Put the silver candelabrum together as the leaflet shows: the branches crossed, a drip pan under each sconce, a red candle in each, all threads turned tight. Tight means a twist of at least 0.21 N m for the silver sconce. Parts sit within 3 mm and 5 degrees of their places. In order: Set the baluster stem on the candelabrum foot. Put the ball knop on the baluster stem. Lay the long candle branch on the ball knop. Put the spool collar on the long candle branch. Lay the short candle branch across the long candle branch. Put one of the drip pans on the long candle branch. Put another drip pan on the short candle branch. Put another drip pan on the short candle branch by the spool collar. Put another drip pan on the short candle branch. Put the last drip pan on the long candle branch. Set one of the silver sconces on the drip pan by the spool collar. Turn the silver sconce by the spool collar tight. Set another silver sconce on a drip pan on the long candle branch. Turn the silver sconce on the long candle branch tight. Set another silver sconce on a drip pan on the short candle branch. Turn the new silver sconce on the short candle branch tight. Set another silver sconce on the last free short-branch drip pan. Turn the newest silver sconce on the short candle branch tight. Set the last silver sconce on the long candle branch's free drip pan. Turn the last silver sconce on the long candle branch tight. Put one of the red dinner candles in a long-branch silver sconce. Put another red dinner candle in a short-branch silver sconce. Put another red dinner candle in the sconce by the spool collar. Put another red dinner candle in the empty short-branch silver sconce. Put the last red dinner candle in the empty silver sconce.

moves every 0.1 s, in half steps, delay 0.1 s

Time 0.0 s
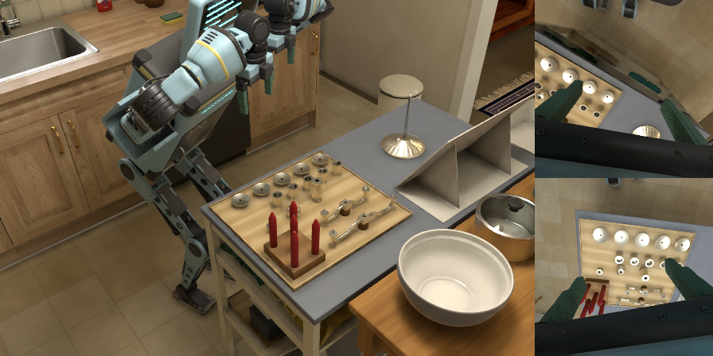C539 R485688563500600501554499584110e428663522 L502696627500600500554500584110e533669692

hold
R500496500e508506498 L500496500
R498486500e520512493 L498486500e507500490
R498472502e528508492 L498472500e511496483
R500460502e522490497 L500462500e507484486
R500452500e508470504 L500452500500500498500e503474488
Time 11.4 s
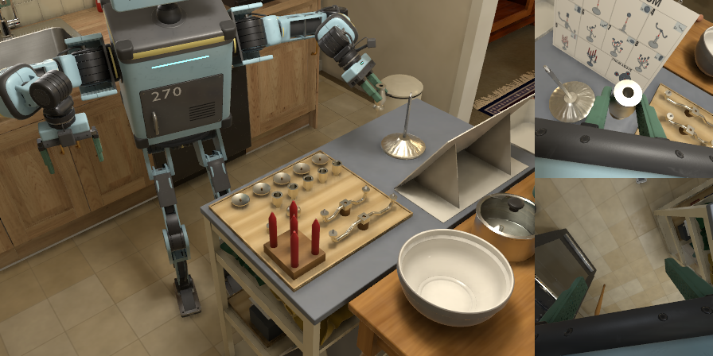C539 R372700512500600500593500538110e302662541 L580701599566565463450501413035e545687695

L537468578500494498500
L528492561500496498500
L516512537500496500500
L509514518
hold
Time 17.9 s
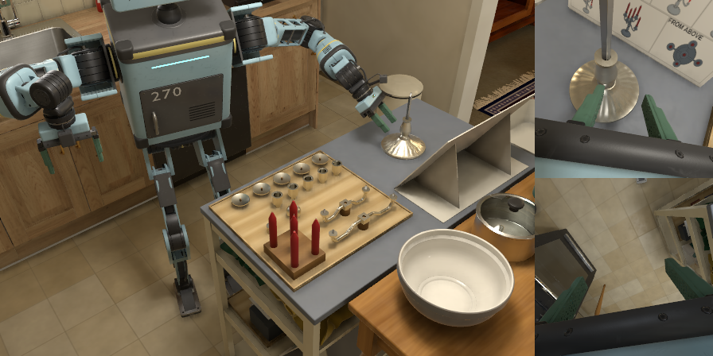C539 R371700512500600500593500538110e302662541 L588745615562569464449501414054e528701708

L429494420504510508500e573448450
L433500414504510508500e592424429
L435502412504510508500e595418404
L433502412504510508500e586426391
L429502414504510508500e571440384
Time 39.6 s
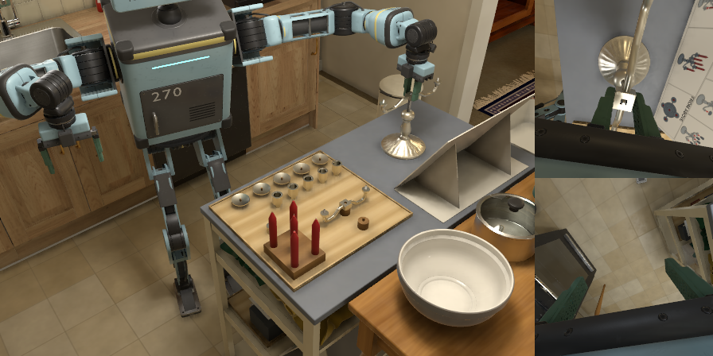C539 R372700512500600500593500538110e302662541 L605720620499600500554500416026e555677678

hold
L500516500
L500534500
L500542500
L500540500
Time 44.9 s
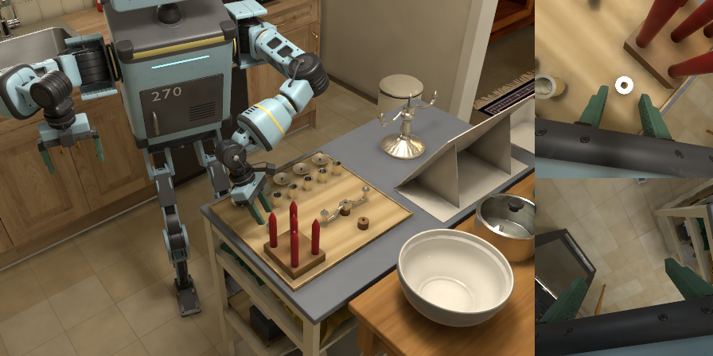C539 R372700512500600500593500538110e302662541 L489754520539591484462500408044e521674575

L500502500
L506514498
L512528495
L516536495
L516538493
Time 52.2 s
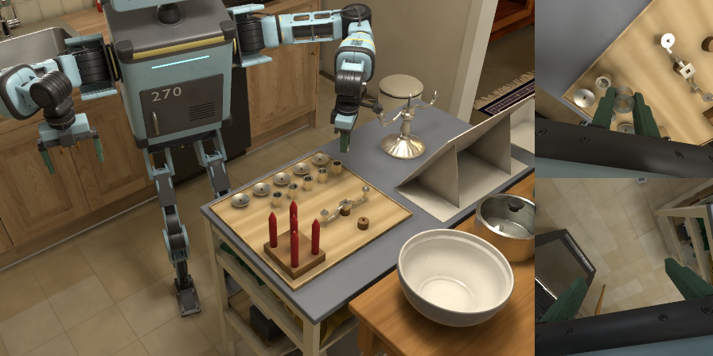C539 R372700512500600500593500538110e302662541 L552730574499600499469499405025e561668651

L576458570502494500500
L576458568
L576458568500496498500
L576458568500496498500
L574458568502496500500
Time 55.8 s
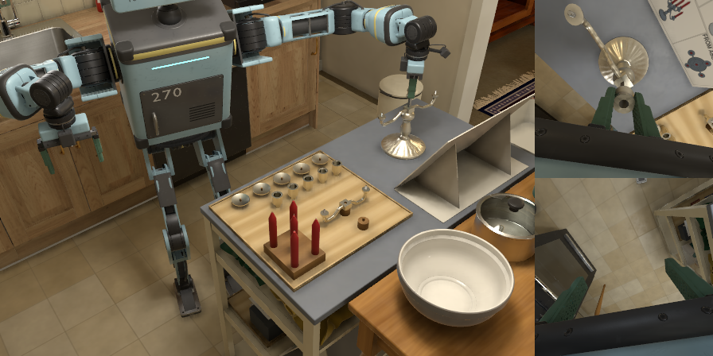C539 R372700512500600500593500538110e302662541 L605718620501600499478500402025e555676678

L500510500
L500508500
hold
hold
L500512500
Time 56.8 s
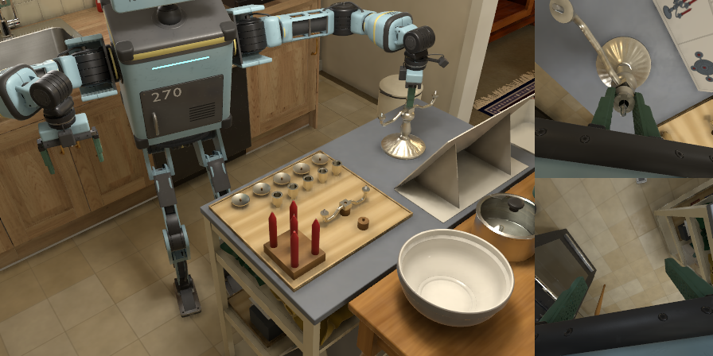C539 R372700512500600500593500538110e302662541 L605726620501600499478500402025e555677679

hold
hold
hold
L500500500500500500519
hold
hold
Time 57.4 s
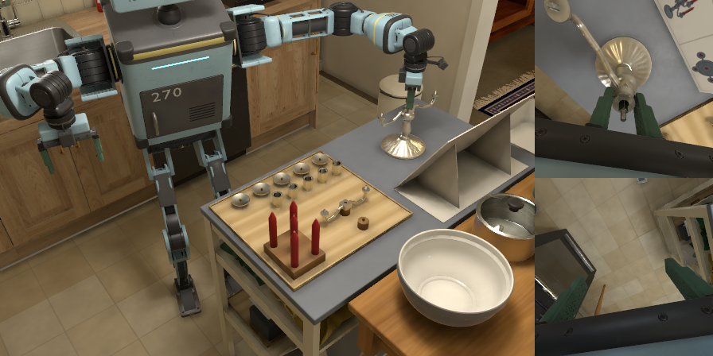C539 R372700512500600500593500538110e302662541 L605727620501600499478499402043e555677679

hold
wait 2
L498476498500496500500
L498448496500490500500
L493424488500486500500
L485414479500482502500
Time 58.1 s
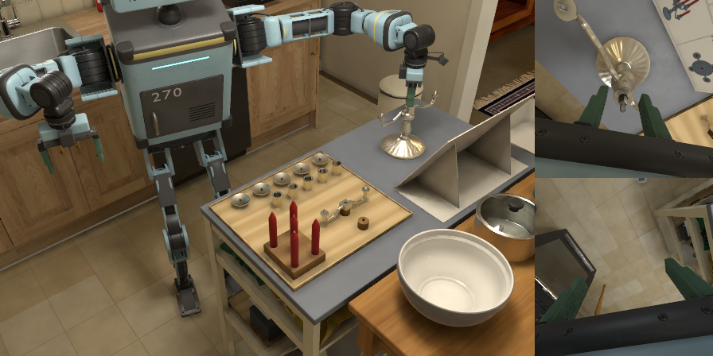C539 R372700512500600500593500538110e302662541 L605720619501600499483499401044e556676678

L474422461500482502500
L463442446500482500500
L452476429500482500500
L445504419500480500500
L443526417500480502500
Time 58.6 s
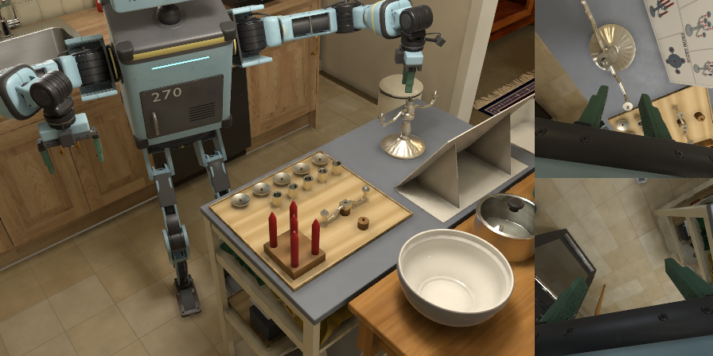C539 R372700512500600500593500538110e302662541 L595705606500600499500499400044e558672669

L443536419500480502500
L443540421500480500500e512490457
L443540419500480500500e509486451
L443538419500480500500e507488448
L443540419500480500500e507490440
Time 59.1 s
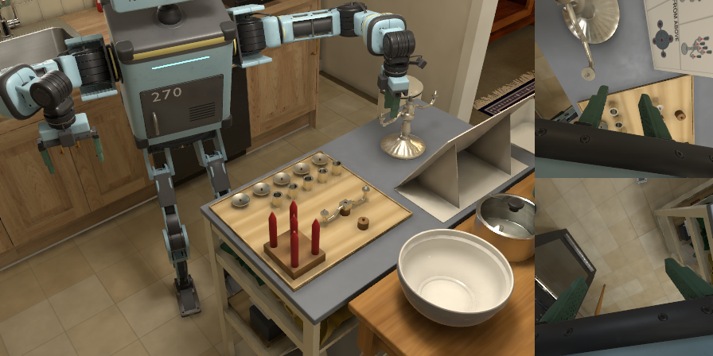C539 R372700512500600500593500538110e302662541 L580715584500600500519500402044e561669656

L445540419498480500500
L445538419498480500500
L443540421498482502500
L443540419500482502500
L445540419500480500500
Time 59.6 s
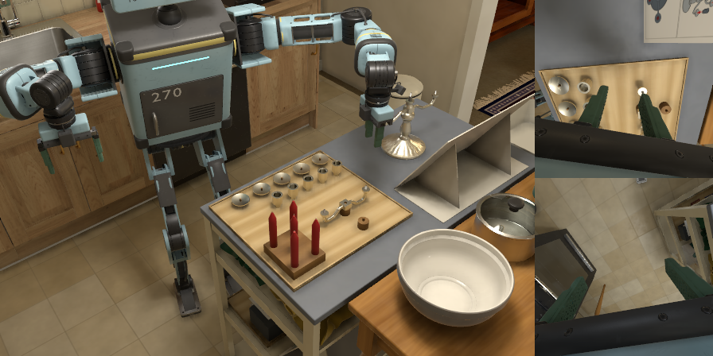C539 R372700512500600500593500538110e302662541 L565726562500600500536500407044e561669637

L445542421498480500500e485498421
L448548423498480500500e481504421
L450554427500480500500
L457566440500482500500
L467564452498484500500
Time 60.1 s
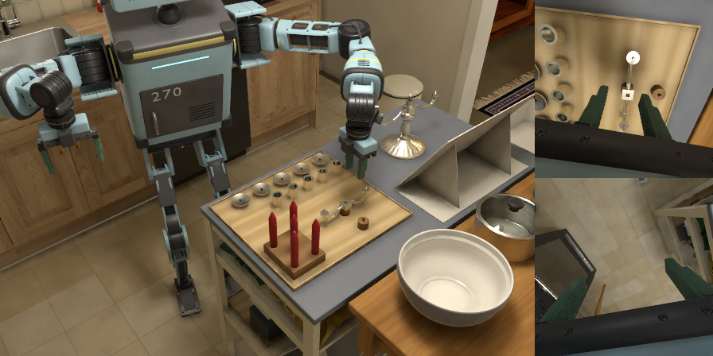C539 R372700512500600500593500538110e302662541 L550739542499600500553501415044e556672616

L480560471498486500500
L491546486498490500500
L498526496
hold
hold
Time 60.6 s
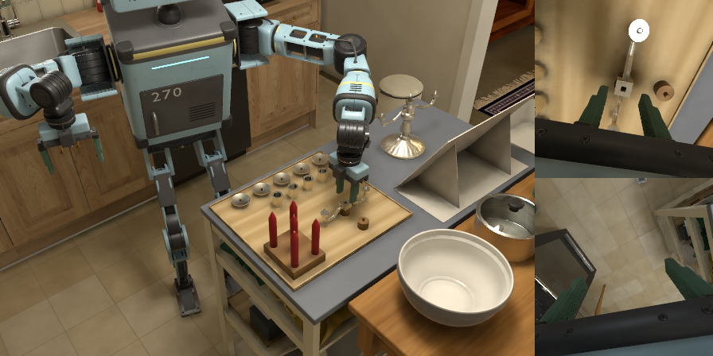C539 R372700512500600500593500538110e302662541 L547751536499600499561500421044e554677611

hold
L500520500
L500538500e495510490
L498544500502500500500
L498534500
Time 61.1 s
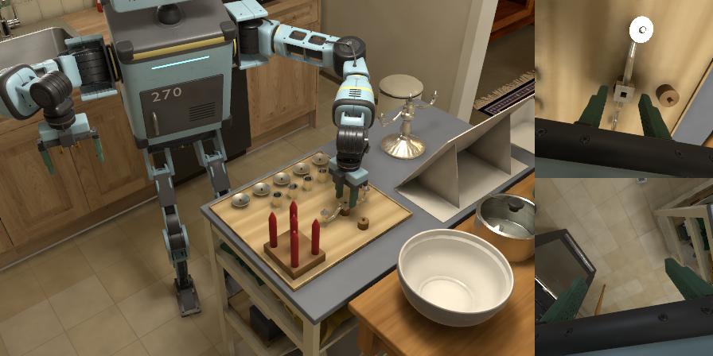C539 R372700512500600500593500538110e302662541 L546756536499600499561500421044e553678610

L500520502
hold
L500500500
L500500500500500500460
L500500500500500500460
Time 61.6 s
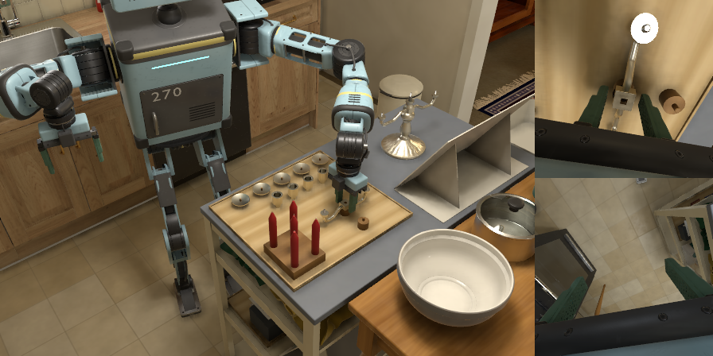C539 R372700512500600500593500538110e302662541 L546760536499600500561500421034e553680609

L500500500500500500466
hold
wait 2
L500482500
L500462500500498500500
L502430502500486500500
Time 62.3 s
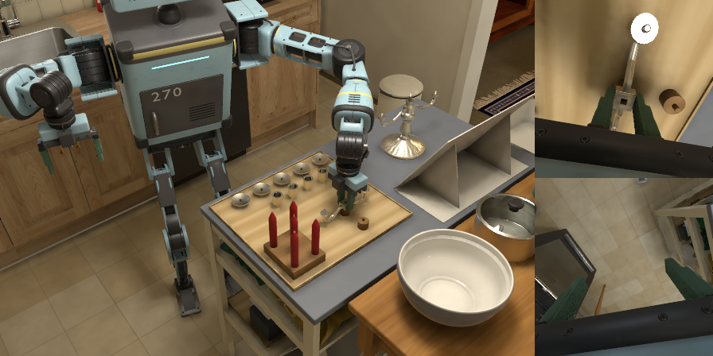C539 R372700512500600500593500538110e302662541 L546758536499600500561500421026e553679610

L507408510500472500500
L515398521500466500500e516454537
L524402535500464500500e517454545
L535414550500464500500e519466559
L543422560500464500500e518470565
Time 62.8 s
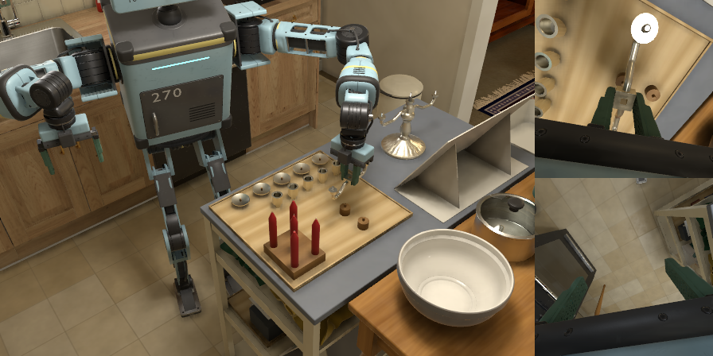C539 R372700512500600500593500538110e302662541 L550734542500600499580500440026e557668620

L550442573502464502500
L554446577500464500500
L557458583502464500500
L557458583500464500500
L557458583500464500500
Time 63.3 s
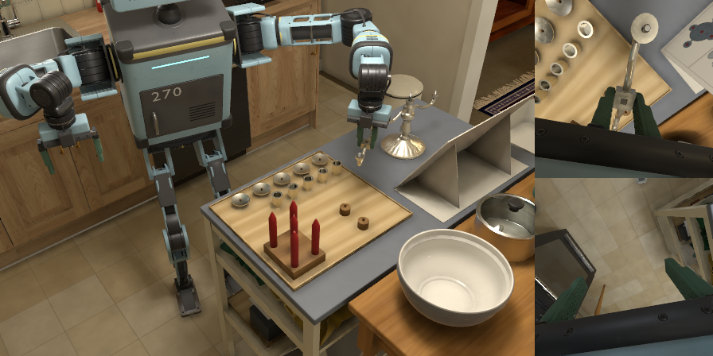C539 R372700512500600500593500538110e302662541 L565719562500600500595500470026e561666642

L557460583502466500500
L559460581502466500500
L559460581500464500500
L557460583500464500500
L557458583500464500500
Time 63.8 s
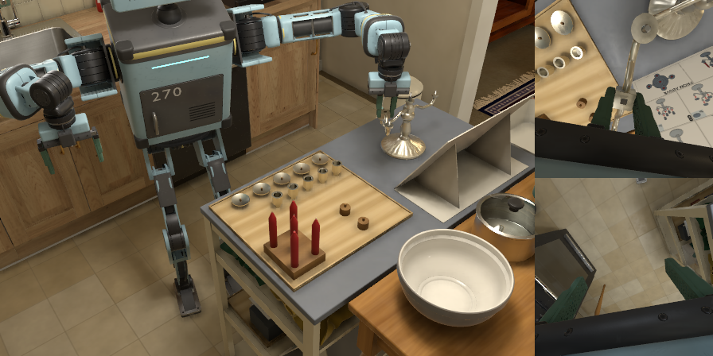C539 R372700512500600500593500538110e302662541 L580708584500600499600500503026e560668659

L557460581500464500500
L559464581502464500500
L559474581502466500500
L555490579500468500500
L544518566500470498500
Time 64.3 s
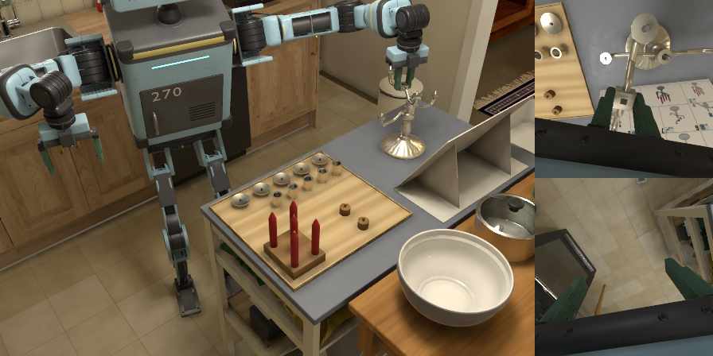C539 R372700512500600500593500538110e302662541 L596700606499600499594501535026e558671670

L533544548502472498500
L520552527502478500500
L509544510500484500500
L502526502
hold
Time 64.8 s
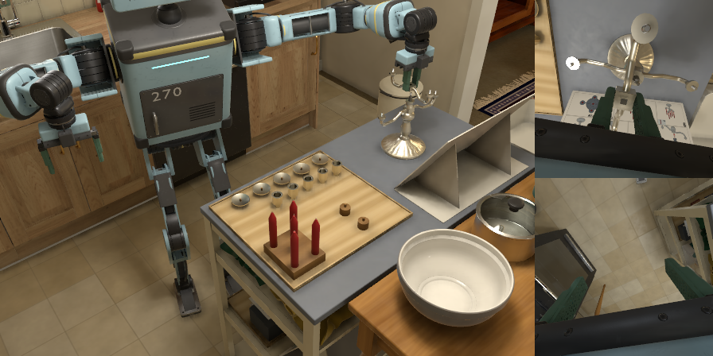C539 R372700512500600500593500538110e302662541 L602711615500600500584500554026e557674675

L498498500500500500500
hold
L500500500
L502502504
L504502508
L505502510
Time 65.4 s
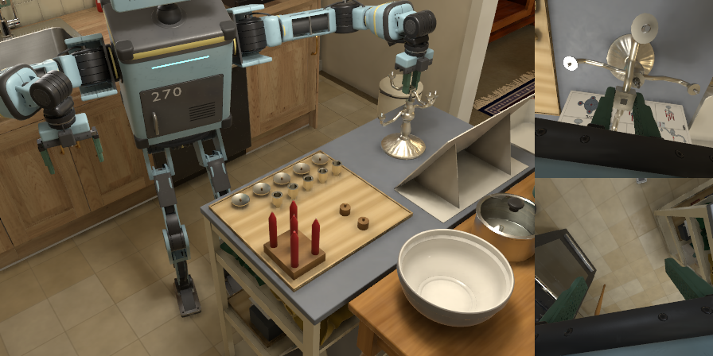C539 R372700512500600500593500538110e302662541 L603711616500600500584500554026e556674675

L505504510
L504504508
L504504508
L505504510
L507504510
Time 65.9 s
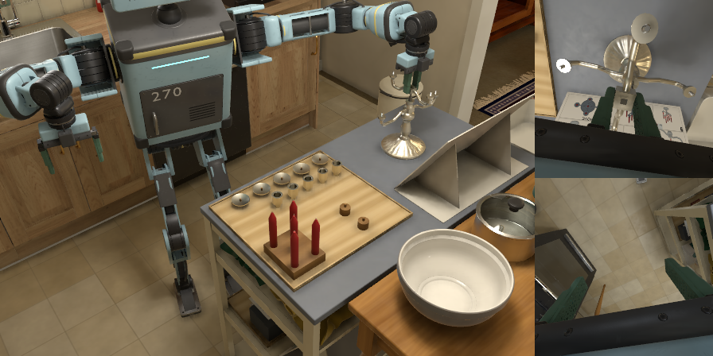C539 R372700512500600500593500538110e302662541 L604713618500600500584500554026e556675677

L506504508
L504504508
L502506506
L500508502
L498510500
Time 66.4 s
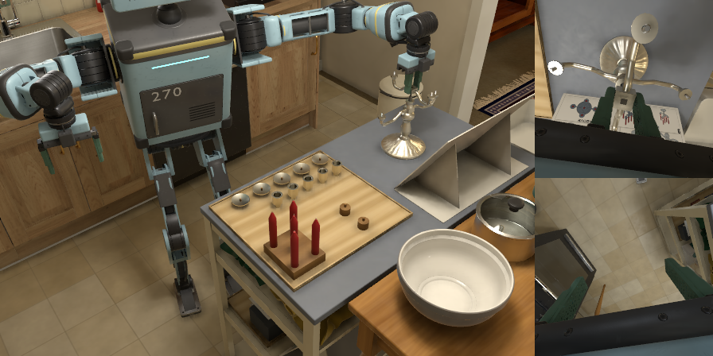C539 R372700512500600500593500538110e302662541 L605714620500600500584500554026e556675677

L498510500
L500510500
L500510500
L500510500
L500510500
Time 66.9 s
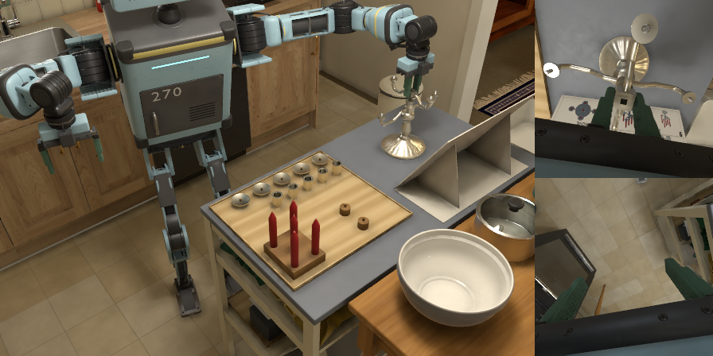C539 R372700512500600500593500538110e302662541 L605717620500600500584500554026e556675678

L500510500
L500510500
L500510500
L500510500
L500510500
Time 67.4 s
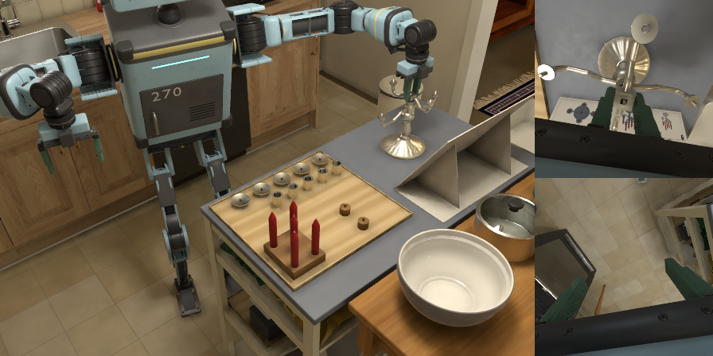C539 R372700512500600500593500538110e302662541 L605721620500600500584500554026e555675678

L498508500
hold
hold
L500500500500500500518
hold
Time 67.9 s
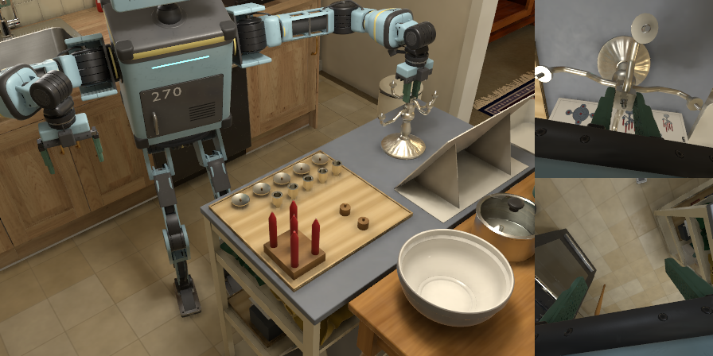C539 R372700512500600500593500538110e302662541 L605722620500600499584500554026e555676679

hold
hold
hold
hold
L496476498500504500500
L492450496500510500500
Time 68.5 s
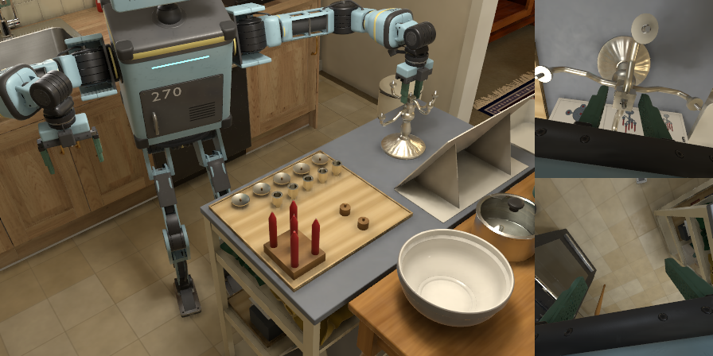C539 R372700512500600500593500538110e302662541 L605720620500600500585500553044e555675679

L475438491500514500500
L455444485500516500500
L431468478500518500500
L410494473500520500526
L402516470500522502500
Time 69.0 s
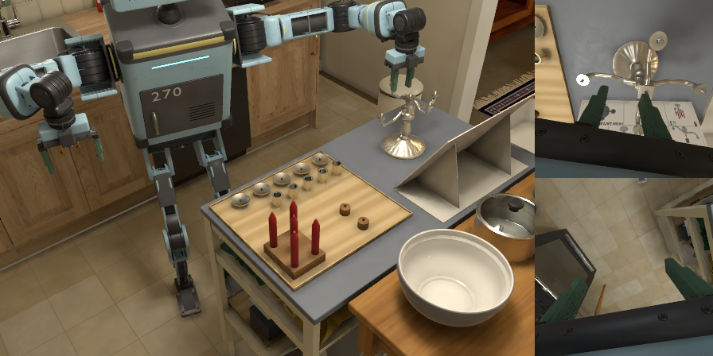C539 R372700512500600500593500538110e302662541 L590709615501600499592500539044e554675681

L400528470500522502500e495510514
L400532468500522502500e496508508
L400532468500522502500e500504504
L400530468500522502500e502500496
L400532470500522502500e505498488
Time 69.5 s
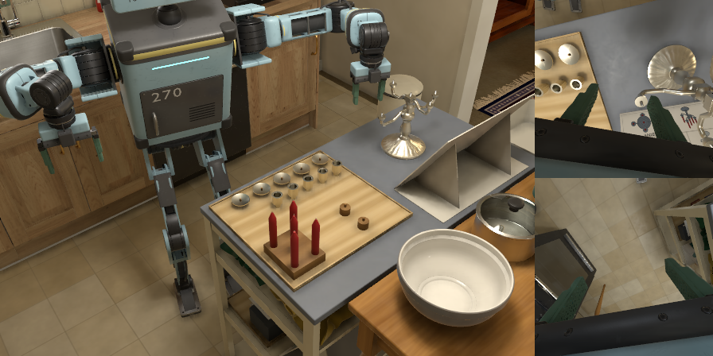C539 R372700512500600500593500538110e302662541 L564717607501600500598499519070e553676683

L400532468500522502500e507496480
L402536470500522502500
L410552471500522502500
L423568476500522502500
L441584481498522502500
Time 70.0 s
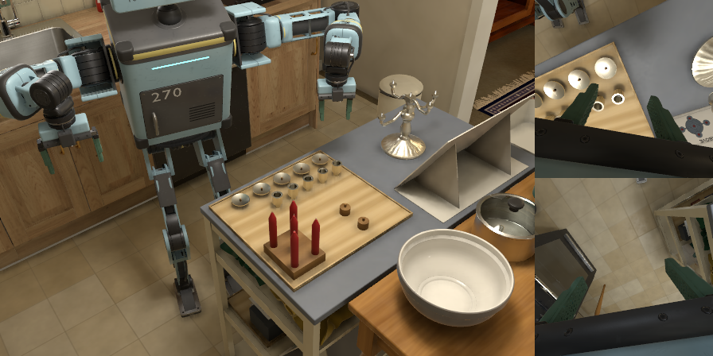C539 R372700512500600500593500538110e302662541 L539730600500600500600500498070e557675675

L457594486498520500500
L473596492500520500500
L484592497500520502500
L494574500498516502500e505504480
L498552500498512500500
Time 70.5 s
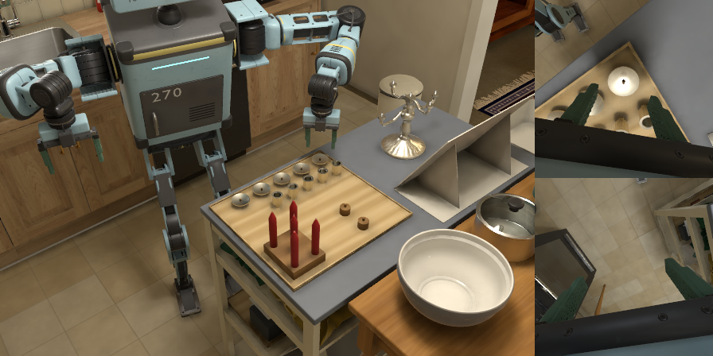C539 R372700512500600500593500538110e302662541 L532754598499600500598501481070e559677667

L500526498
hold
L500500500
hold
L500502500
L500516500
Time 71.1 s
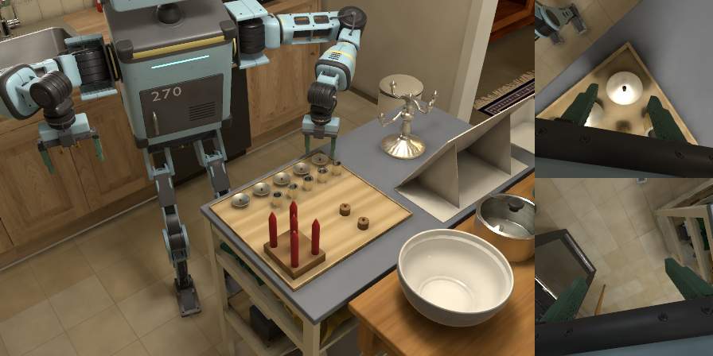C539 R372700512500600500593500538110e302662541 L532757598500600500598500478070e559678666

L500532500
L500536500
L500530502
L500516502
hold
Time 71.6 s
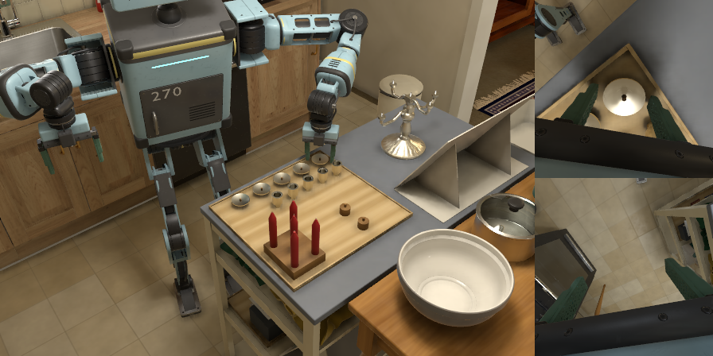C539 R372700512500600500593500538110e302662541 L532765598499600500598500478070e560679663

hold
L500500500500500500460
L500500500500500500460
L500500500500500500460
L500500500500500500460
L500500500500500500490
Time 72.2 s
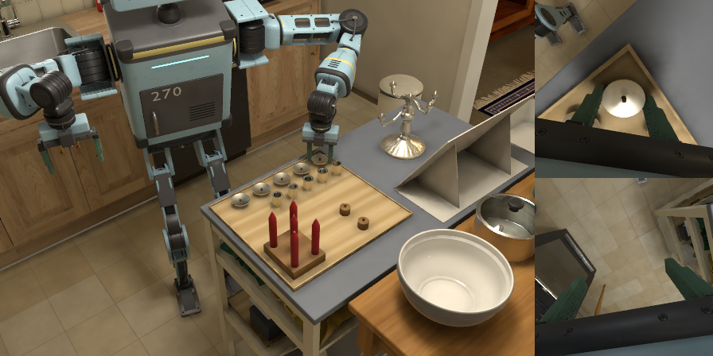C539 R372700512500600500593500538110e302662541 L532765598500600500598500478055e560679663

L500500500500500500490
L500500500500500500490
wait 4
L500484498
L500464498
L502436500
L508414502
L516400507
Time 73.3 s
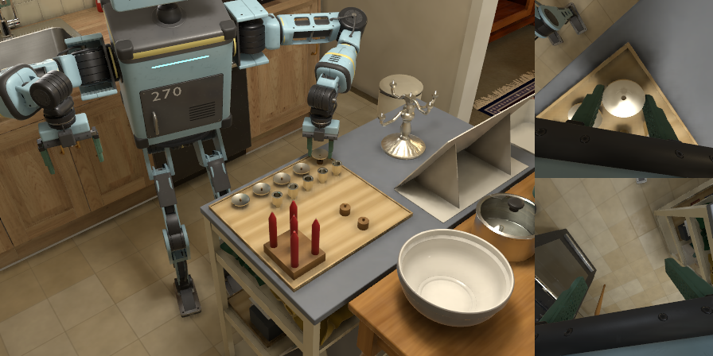C539 R372700512500600500593500538110e302662541 L533754598500600499598500478055e559677668

L527400510
L541406516
L557412519
L571426524e484506539
Re500506496 L582440529e484514535
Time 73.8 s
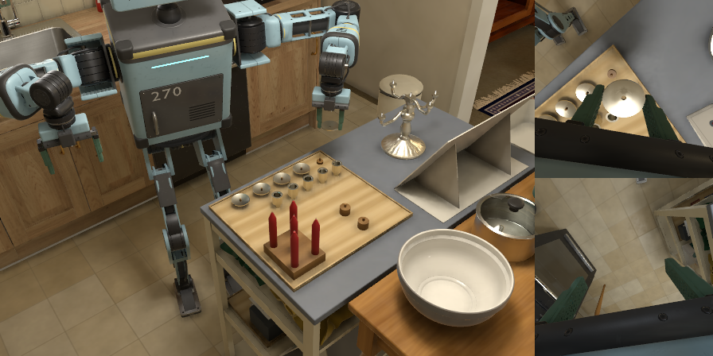C539 R372700512500600500593500538110e302662541 L543729601500600499598500478055e555675679

L590454535e488512531
L596458535e489504525
L596466535e493502516
L596468535e497502510
L596466537e498500504
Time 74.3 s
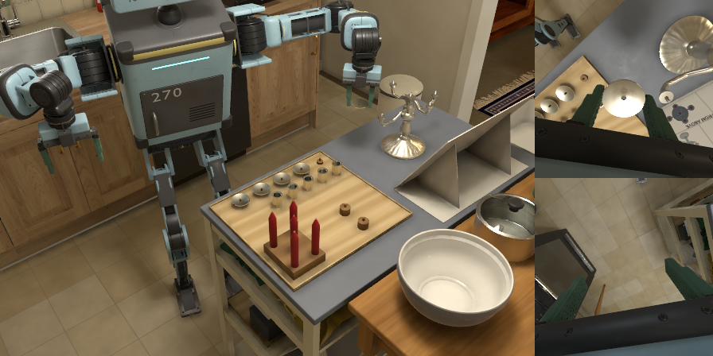C539 R372700512500600500593500538110e302662541 L565718610499600499598501478055e552677685

L596466537e502496498
L596468535e507494488
L598466532e511492481
L598466534e512490473
L596466535
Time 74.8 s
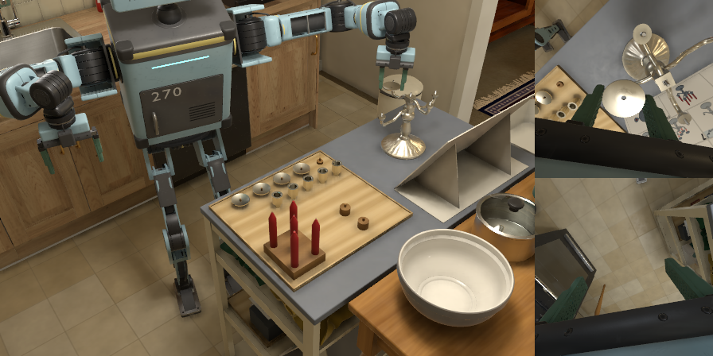C539 R372700512500600500593500538110e302662541 L594708620499600499598501478055e554676681

L598470534
L598478534
L592502533
L584528529
L563556522502500496500
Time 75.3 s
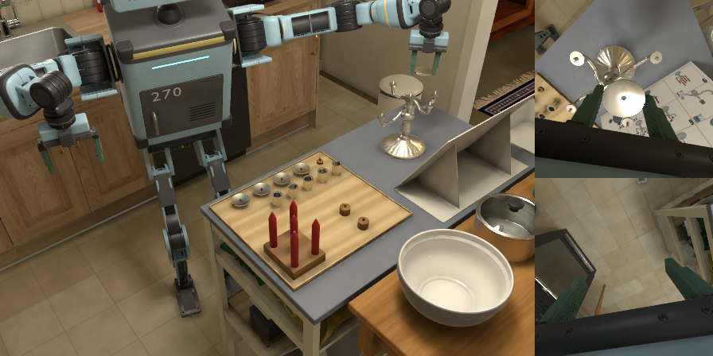C539 R372700512500600500593500538110e302662541 L616703628498600499598501478055e558672672

L541572514
L522568507
L510554503
L502530502
hold
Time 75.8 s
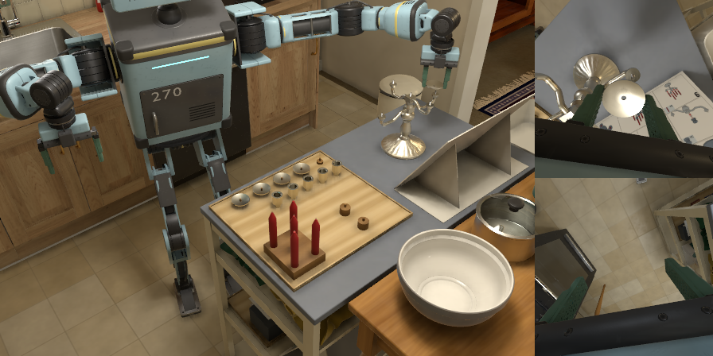C539 R372700512500600500593500538110e302662541 L627719632500600499598500478055e559673669

hold
hold
hold
L502502502
L506504506
L506506508
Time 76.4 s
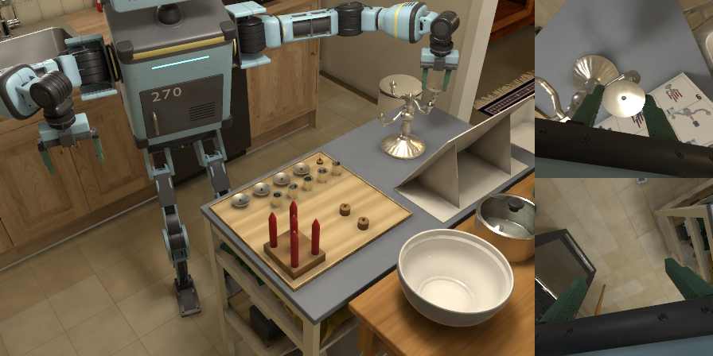C539 R372700512500600500593500538110e302662541 L627720633500600499598500478055e559673668

L506506508
L506506508
L506504508
L507504510
L506504508
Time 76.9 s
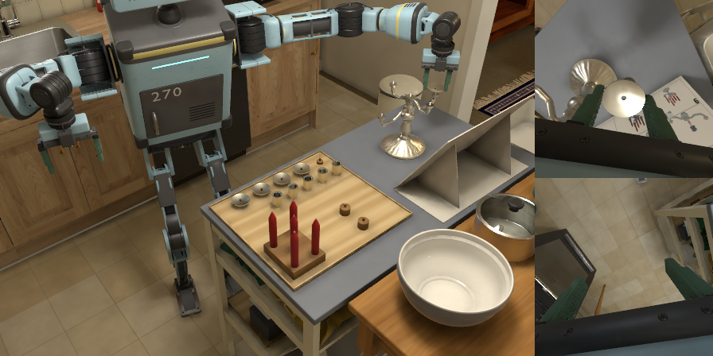C539 R372700512500600500593500538110e302662541 L629721635500600499598500478055e559673668

L506506508
L506506508
L504508504
L502510502
L500510500
